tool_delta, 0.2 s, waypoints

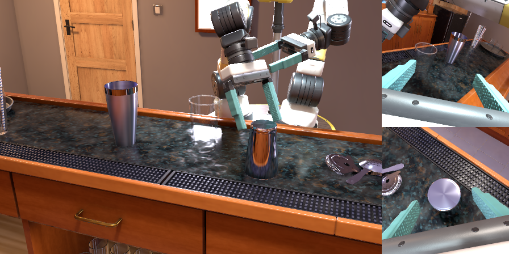R 162 352 925, 27 86 -44, -85 0 -52, 100. L 207 264 1178, -90 29 -31, -34 -8 94, 110. Camera 484, 0 37 93, 100 1 0

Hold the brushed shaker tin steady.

R500500526 L500500500
